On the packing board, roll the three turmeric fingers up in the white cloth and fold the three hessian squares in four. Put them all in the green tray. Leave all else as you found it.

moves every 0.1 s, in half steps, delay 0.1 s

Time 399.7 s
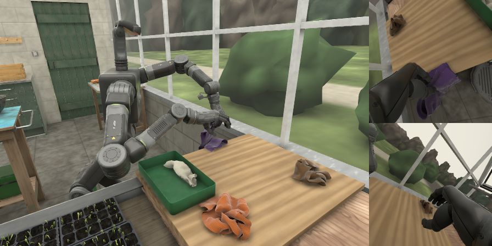C521 R538598478556582513580443517050t515514624i521579625m504579626r488580622l473581609e437596415 L539623551473591531439459568000t515462626i522448626m503450626r487453622l472451610e497540614

L494498513500496500500 B502503490
L495498515500496500500 B502503488
L495498517500494500500 B502503487
L495498515500494500500 B502504486
L493498518500494500500 B502505484
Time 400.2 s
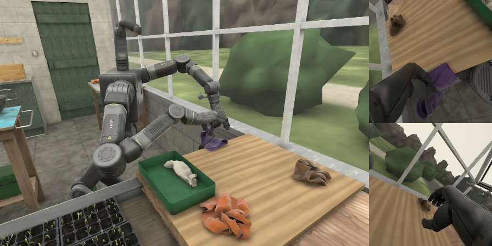C521 R536598475557582510581443514050t515514624i521579625m504579626r488580622l473581609e432596416 L539623551473591531439459568000t515462626i522448626m503450626r487453622l472451610e501539615

L492498522500492500500 B502505483
L492498524498492500500 B502505482
L492498522500494500500 B503505481
L492498522500492500500 B503506480
L490498524500492500500 B503506480
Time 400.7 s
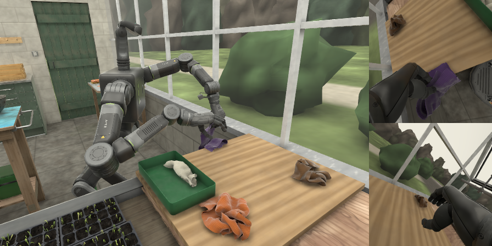C521 R532598470557582506581442508050t515514624i521579625m504579626r488580622l473581609e424596419 L538623551473591530439459568000t515462626i522448626m503450626r487453622l472451610e506537618

L491498526500490500500e492486520 B503506479
L491498526500490500500e493486516 B503506478
L490498524500492500500e493486516 B503507477
L491498528500492500500e493488518 B503507476
L491498528500490500500e494492520 B503507476
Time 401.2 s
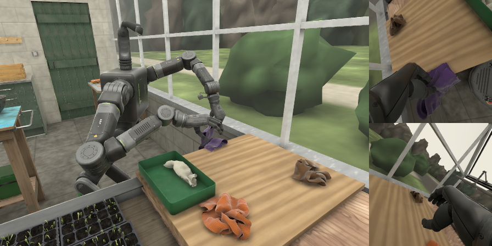C521 R527598464558582502582442501050t515514624i521579625m504579626r488580622l473581609e415596422 L538623551473591530439459568000t515462626i522448626m503450626r487453622l472451610e512534619

L491498528500490500500 B504507476
L489498529500490500500 B504507476
L491498528500490500500 B504507476
L491498528500490500500 B503507476
L491498528500490500500 B503507476
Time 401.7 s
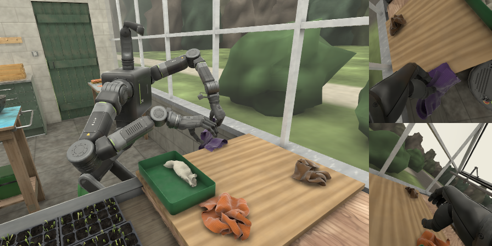C521 R521598458557582496582442494050t515514624i521579625m504579626r488580622l473581609e406596427 L538623551473591530439460568000t515462626i522448626m503450626r487453622l472451610e519532621

L489498529500492500500 B503506476
L491498526500492500500 B504506476
L491498526500490500500 B503507477
L493500526500490500500 B503507478
L493500528500492500500 B503506478
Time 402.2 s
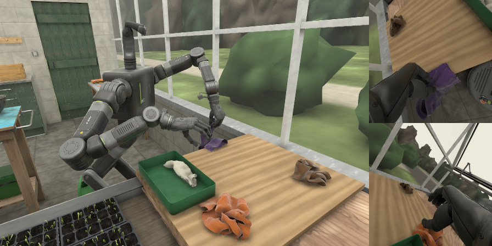C521 R515598453557582491581443486050t515514624i521579625m504579626r488580622l473581609e397596432 L538623551473591530439460568000t515462626i522448626m503450626r487453622l472451610e525530621

L492498524500492500500e493488518 B503506479
L492498522500492500500e493486516 B503506480
L492498522500492502500 B503505481
L494498522500492502500 B503505482
L494498520500494500500 B502505483
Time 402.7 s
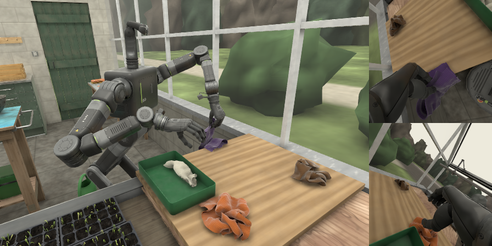C521 R509598449556582487579442480050t515514624i521579625m504579626r488580622l473581609e390596437 L538623550473591530439459568000t515462626i522448626m503450626r487453622l472451610e531528621

L494498520500494500500 B502505484
L495500517500494500500 B502504486
L497498515500494500500 B502503487
L496498513500496500500 B502503489
L496498513500496500500 B501503490
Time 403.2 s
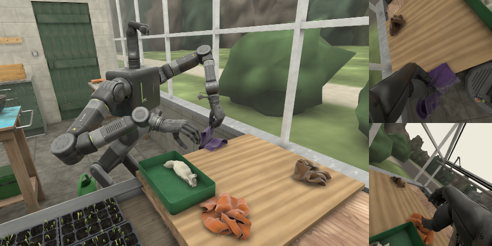C521 R504598446555582483578442476050t515514624i521579625m504579626r488580622l473581609e386596441 L538623550473591530439459568000t515462626i522448626m503450626r487453622l472451610e535527621

L496500511 B501503491
L496498511500498500500 B501502492
L498498509500498500500 B501502494
L499498506500498500500 B501501496
hold
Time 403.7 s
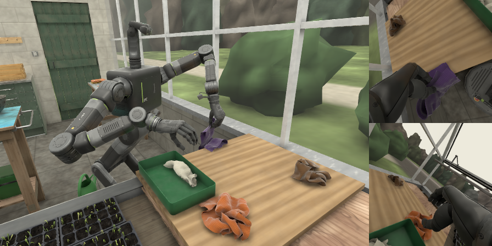C521 R502598445555582482577442474050t515514624i521579625m504579626r488580622l473581609e383596443 L538623551473591530440459569000t515462626i522448626m503450626r487453622l472451610e538527621

hold
hold
hold
L503500495502500502500
L508500488503502504500e508518488
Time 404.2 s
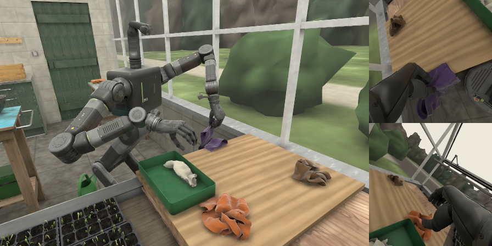C521 R502598445555582482577442473050t515514624i521579625m504579626r488580622l473581609e383596443 L538623550473591531440459568000t515462626i522448626m503450626r487453622l472451610e538527620

L513502481505502505500e512530489
L516504479505502505500e513534483
L516504477507504505500e512532479
L517502474507504505500e510528469
L515504475507502507500e507518462
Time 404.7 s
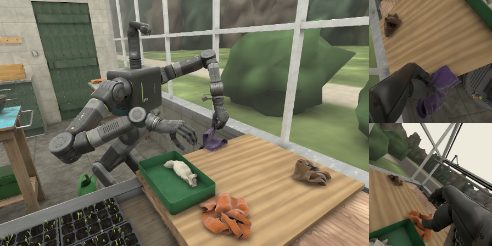C521 R502598445555582482577443473050t515514624i521579625m504579626r488580622l473581609e383596443 L542624544469588537444452567000t515462626i522448626m503450626r487453622l472451610e541536614

L517502474507502505500
L517502474507504505500
L516504477505504505500
L511504484505502503500
L508500488502500502500
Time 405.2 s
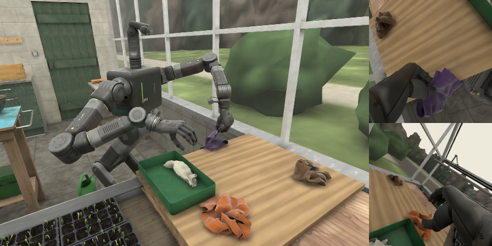C521 R502598445555582482577443473050t515514624i521579625m504579626r488580622l473581609e383596443 L547625537466584543448445565000t515462626i522448626m503450626r487453622l472451610e542539605

hold
L500498502500500500500
hold
L500498502
hold
L500490500498500498500
L502478498495502497500
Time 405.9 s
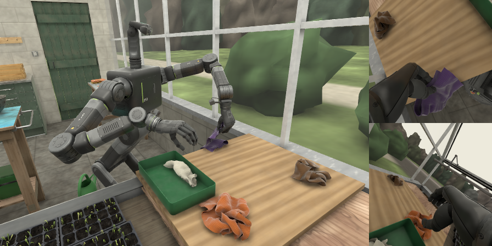C521 R502598445555582482577443473050t515514624i521579625m504579626r488580622l473581609e383596443 L547625536466583544448445565000t515462626i522448626m503450626r487453622l472451610e542539604

L503464495493502495500
L505458495491502494500
L507454495488502492500
L505454493488502492500e493472516
L505452493491500494500
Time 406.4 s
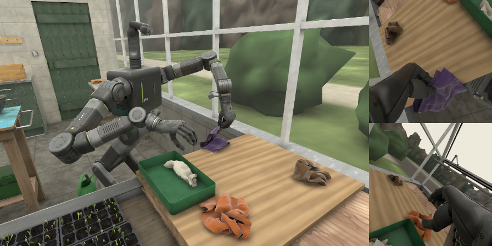C521 R502598445555582482577442473050t515514624i521579625m504579626r488580622l473581609e383596443 L549615534472588537446453570000t515462626i522448626m503450626r487453622l472451610e541533608

L505454493491500494500
L505456495491502494500
L505454493488502492500
L505454493488502492500
L507456493491502494500
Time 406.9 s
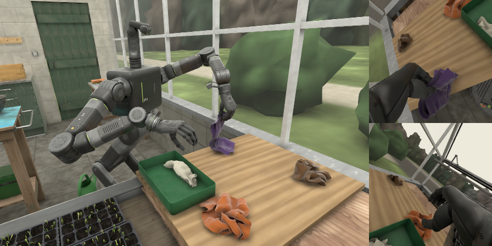C521 R502598445555582482577443473050t515514624i521579625m504579626r488580622l473581609e383596443 L550603531478593529444464575000t515462626i522448626m503450626r487453622l472451610e539528613

L510458488491502494500e493482503
L511460484491500494500
L511460482491500494500
L513460481491502494500
L513462481491502494500
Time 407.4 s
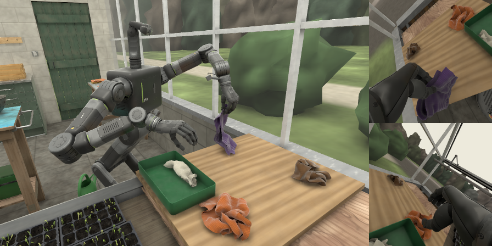C521 R502598445555582482577442473050t515514624i521579625m504579626r488580622l473581609e383596443 L553592526484597521443474578000t515462626i522448626m503450626r487453622l472451610e537525613

L512462479490500492500
L511466484488500492500
L508474488488502492500
L499496504488502492500
L488520523491500494500e496498533
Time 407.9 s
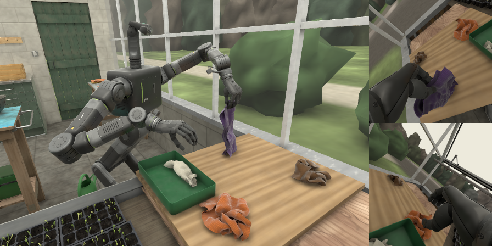C521 R502598445555582482577442473050t515514624i521579625m504579626r488580622l473581609e383596443 L556584521492599511443486581000t515462625i522448626m503450626r487453622l472451610e537523615

L484532532491500494500
L481530530493500495500
L481530530493500497500
L481532530493500495500
L481530530493500495500
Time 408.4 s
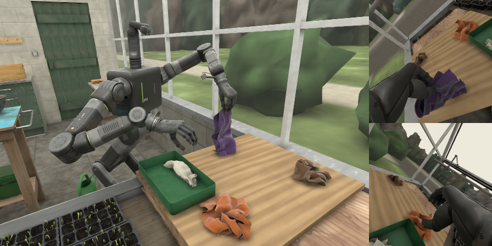C521 R502598445555582482577442473050t515514624i521579625m504579626r488580622l473581609e383596443 L552592528497600504442495582000t515462625i522448626m503450626r487453622l472451610e536525625

L482528532495500497500
L482526532495500497500
L480528532495500497500
L480528532495500497500
L480526532495500497500e495514536
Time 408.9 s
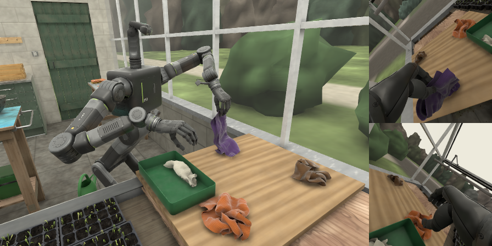C521 R502598445555582482577442473050t515514624i521579625m504579626r488580622l473581609e383596443 L547601536501600499442502582000t515462625i522448626m503450626r487453622l472451610e536531634

L482526532495500497500
L482526532495500497500
L480526534
L480526534498500498500
L482526532498500498500
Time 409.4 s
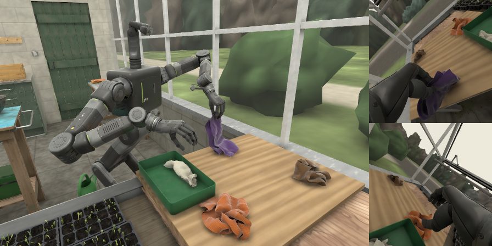C521 R502598445555582482577442473050t515514624i521579625m504579626r488580622l473581609e383596443 L541608545503600495442506582000t515462625i522448626m503450626r487453622l472451610e534537643

L482524532
L480524532498500498500
L480524532
L480526532498500498500
L481524530
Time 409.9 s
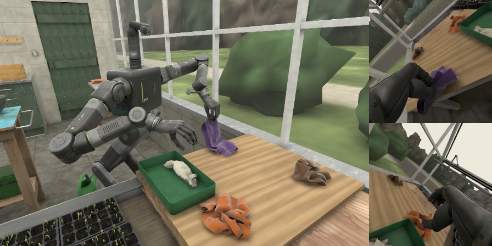C521 R502598445555582482577442473050t515514624i521579625m504579626r488580622l473581609e383596443 L536615553505600492442509581000t515462625i522448626m503450626r487453622l472451610e531545652

L487518525
Re498500500 L491510516e490522520
L495504507
L500502502500500500500
L502500500
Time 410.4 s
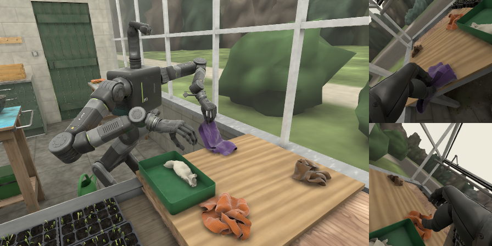C521 R502598445555582482577442473050t515514624i521579625m504579626r488580622l473581609e383596443 L533619558505600492443510581000t515462625i522448626m503450626r487453622l472451610e528549657

hold
hold
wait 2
L502500498
hold
hold
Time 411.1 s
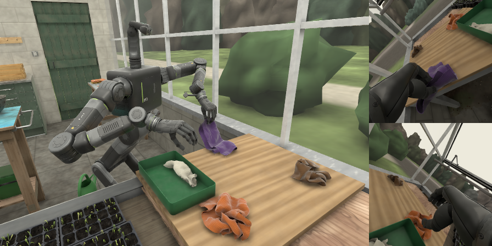C521 R502598445555582482577442473050t515514624i521579625m504579626r488580622l473581609e383596443 L533619558505600492442510581000t515462625i522448626m503450626r487453622l472451610e529549656

hold
L505488493
L509476486
L516462477
L518454468
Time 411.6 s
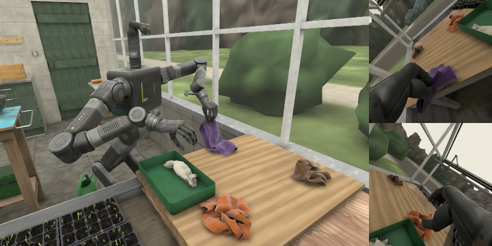C521 R502598445555582482577442473050t515514624i521579625m504579626r488580622l473581609e383596443 L535614555505600492442510581000t515462625i522448626m503450626r487453622l472451610e530546654

L522450465502500502500
L522448465e510456469
L522448465e508458468
L522452465
L524454465
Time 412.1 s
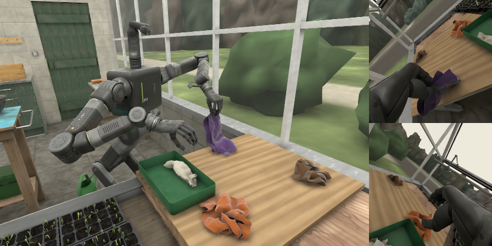C521 R502597445555582482577442473050t515514624i521579625m504579626r488580622l473581609e383596443 L541601545505600493442508581000t515462625i522448626m503450626r487453622l472451610e533536645

L525456460
L526460458
L528462456500500500500
L528468454
L529470451e507478454
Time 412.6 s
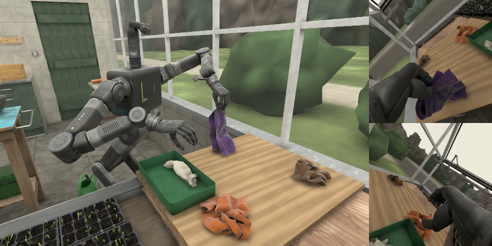C521 R502598445555582482577442473050t515514624i521579625m504579626r488580622l473581609e383596443 L548590533504600493442508581000t515462625i522448626m503450626r487453622l472451610e535530634

L530474453e506480456
L531476451498500498500e507486452
L531478451
L531478451
L529478451498500498500
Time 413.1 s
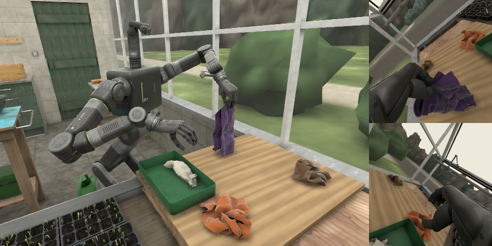C521 R502598445555582482577442473050t515514624i521579625m504579626r488580622l473581609e383596443 L557584519505600493442509581000t515462625i522448626m503450626r487453622l472451610e537526621

L529478451
L531476449
L531478451498500498500
L529478451e498496449
L528478454
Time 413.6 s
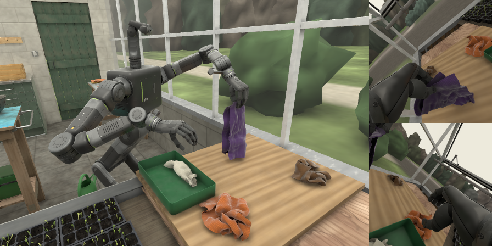C521 R502598445554582482577443473050t515514624i521579625m504579626r488580622l473581609e383596443 L565579505505599492443510581000t515462625i522448626m503450626r487453622l472451610e538526607

L522480465
L514488479
L509494492
L502496500498500498500
L498496502
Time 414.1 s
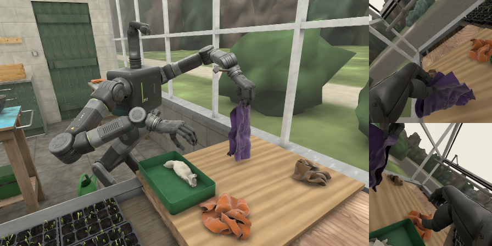C521 R502598445555582482577443473050t515514624i521579625m504579626r488580622l473581609e383596443 L569576499506599491443511581000t515462625i522448626m503450626r487453622l472451610e538527601

hold
hold
hold
L499498504
L499496506
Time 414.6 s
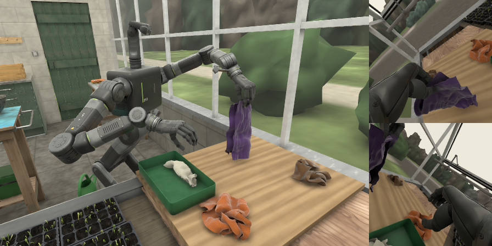C521 R502598445555582482577443473050t515514624i521579625m504579626r488580622l473581609e383596443 L569576499506599491443511581000t515462625i522448626m503450626r487453622l472451610e538527601

L499496504
hold
hold
hold
hold
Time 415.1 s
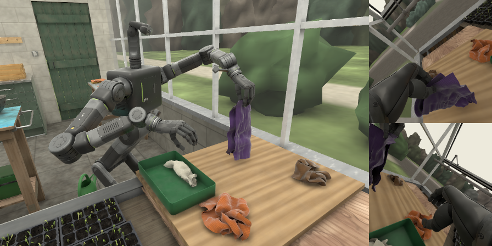C521 R502598445555582482577443473050t515514624i521579625m504579626r488580622l473581609e383596443 L569576499506599491443511581000t515462625i522448626m503450626r487453622l472451610e538527602

hold
hold
hold
hold
hold
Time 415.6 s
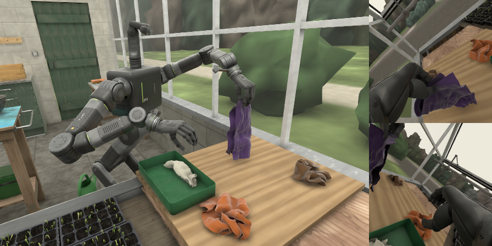C521 R502598445555582482577443473050t515514624i521579625m504579626r488580622l473581609e383596443 L569576499506599491443511581000t515462625i522448626m503450626r487453622l472451610e538527602

hold
hold
hold
hold
hold
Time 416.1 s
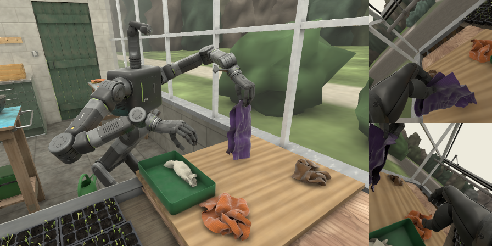C521 R502598445555582482577443473050t515514624i521579625m504579626r488580622l473581609e383596443 L569576499506599491443511581000t515462625i522448626m503450626r487453622l472451610e538527602

hold
hold
L491498516502500502500
L483498530
L474496544502500502500
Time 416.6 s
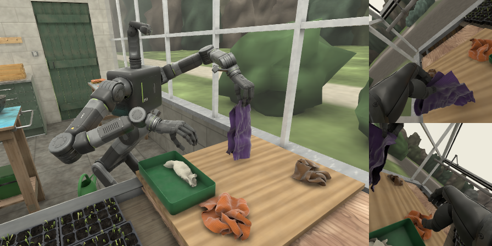C521 R502598445555582482577443473050t515514624i521579625m504579626r488580622l473581609e383596443 L567576502506600492443510581000t515462625i522448626m503450626r487453622l472451610e538526604

L466498556505500503500e495484546
L465498560505500503500e492482551
L463498560505500503500
L462498558505500503500
L464498558505500503500
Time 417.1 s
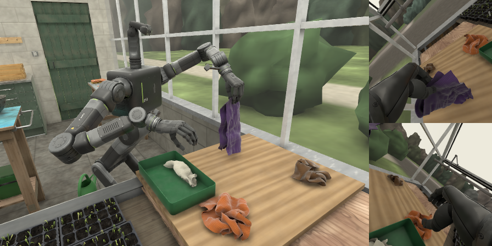C521 R502598445555582482577442473050t515514624i521579625m504579626r488580622l473581609e383596443 L557576517503600496442506582000t515462625i522448626m503450626r487453622l472451610e536523618

L464500558505500505500
L464498558505500505500
L466498558505500503500e485492548
L464500558505500503500
L464500558505500503500
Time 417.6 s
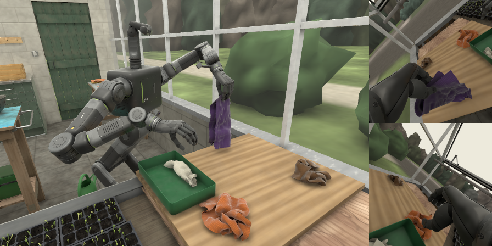C521 R502598445555582482577442473050t515514624i521579625m504579626r488580622l473581609e383596443 L548576533500600500442501582000t515462625i522448626m503450626r487453622l472451610e533522632

L464500558507500505500
L468506553507500505500
L473512548505500503500
L477520541505500503500
L480524534505500505500
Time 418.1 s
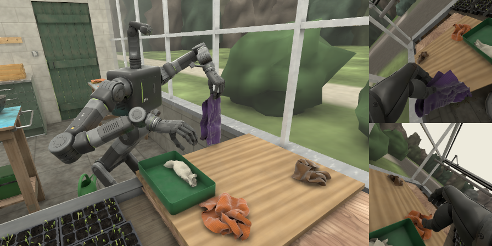C521 R502598445555582482577442473050t515514624i521579625m504579626r488580622l473581609e383596443 L539579546497600504442495581000t515462625i522448626m503450626r487453622l472451610e529524643

L482526532507500505500e494506520
L483526530507500505500e493504518
L483526530505500503500
L485528527505500503500
L493528516507500505500
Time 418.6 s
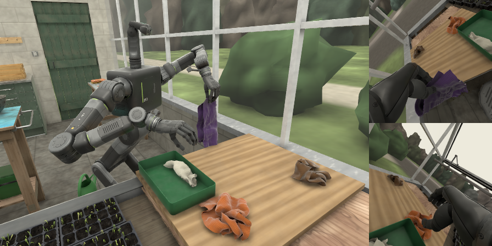C521 R502598445555582482577442473050t515514624i521579625m504579626r488580622l473581609e383596443 L534587554494599509442489581000t515462625i522448626m503450626r487453622l472451610e527527649

L502530498509502506500
L512522479509502506500
L520512466507502505500
L523508461505502505500
L525508460505500503500
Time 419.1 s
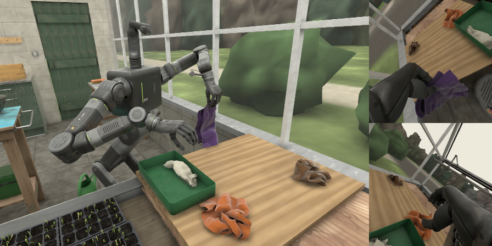C521 R502598445555582482577442473050t515514624i521579625m504579626r488580622l473581609e383596443 L537592549488598517444480581000t515462625i522448626m503450626r487453622l472451610e532527639

L523508463505500503500e515490450
L523510463505502503500
L524512465505502503500
L524514465505500503500
L522516465
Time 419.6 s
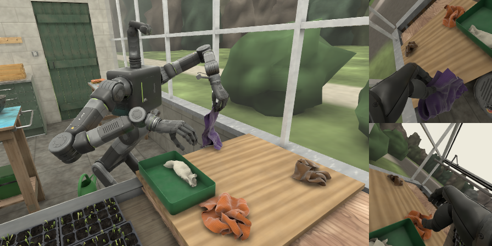C521 R502598445555582482577443473050t515514624i521579625m504579626r488580622l473581609e383596443 L543595539485596522446474580000t515462625i522448626m503450626r487453622l472451610e537527626

L520518466502500502500
L520518468502502502500
L522518467504502501500
L520520468504502501500
L520522468503500504500e506510456
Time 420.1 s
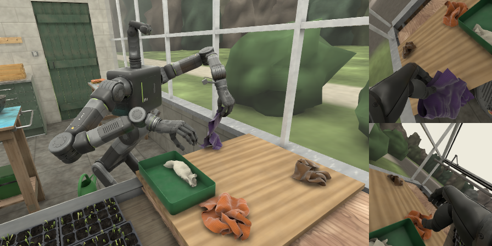C521 R502598445555582482577443473050t515514624i521579625m504579626r488580622l473581609e383596443 L549601529484595526447470579000t515462625i522448626m503450626r487453622l472451610e540530614

L519524470502500502500
L519526472
L517528472500500500500
L517528474500500502500
L515530475
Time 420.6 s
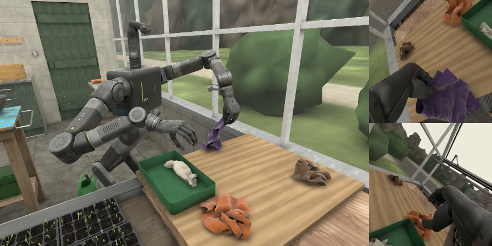C521 R502598445555582482577443473050t515514624i521579625m504579626r488580622l473581609e383596443 L554609521482594527448467579000t515462625i522448626m503450626r487453622l472451610e541535603

L516530477502500500500
L516530477502500500500
L516530477
L513522481500500500500
L508514490
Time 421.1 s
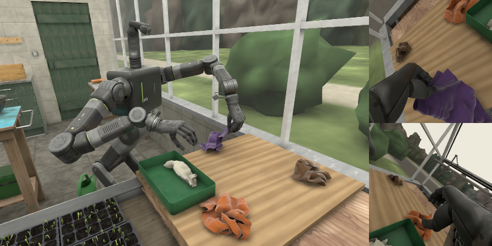C521 R502598445554582482577443473050t515514624i521579625m504579626r488580622l473581609e383596443 L559617514481594529448466578000t515462625i522448626m503450626r487453622l472451610e541542594

L504504497500500500500
hold
L498498502
L498498502
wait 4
L496486509498500500500
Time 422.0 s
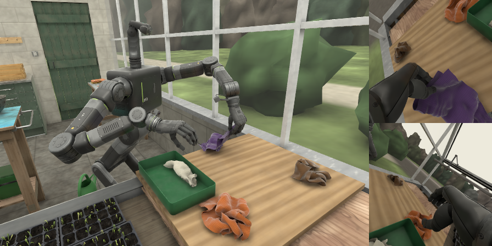C521 R502598445555582482577443473050t515514624i521579625m504579626r488580622l473581609e383596443 L559618513481594529448465578000t515462625i522448626m503450626r487453622l472451610e541543593

L492472514496500499500e500476518
L488458521495498497500
L485446525495498497500
L483442528495500497500
L485442527493500497500
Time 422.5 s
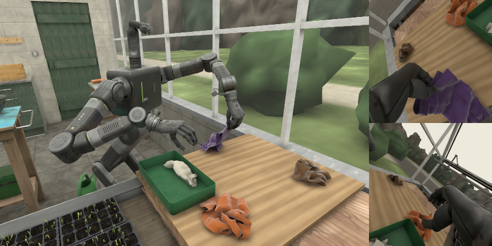C521 R502598445555582482577443473050t515514624i521579625m504579626r488580622l473581609e383596444 L556608518483595526447469579000t515462625i522448626m503450626r487453622l472451610e541535602

L485442527493500497500
L485442527495500497500e489464537
L483444528495498497500
L483444530493498497500
L482446532493500497500
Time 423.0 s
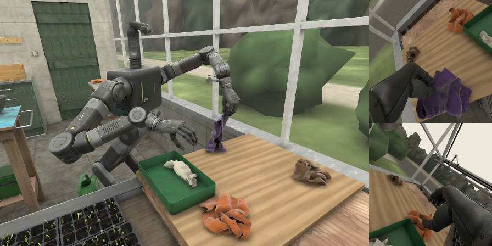C521 R502598445555582482577443473050t515514624i521579625m504579626r488580622l473581609e383596443 L552593524487597520445476580000t515462625i522448626m503450626r487453622l472451610e538526614

L481450536495500497500
L477458541495500497500
L475464541496500499500
L476472543496500499500e483486548
L474476546498500498500
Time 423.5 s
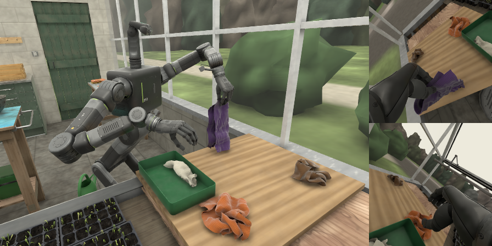C521 R502598445555582482577442473050t515514624i521579625m504579626r488580622l473581609e383596443 L546582534489598515445482581000t515462625i522448626m503450626r487453622l472451610e534522627

L472478546498500498500
L472480546495500497500
L474484546
L476490545498500498500
L479494539
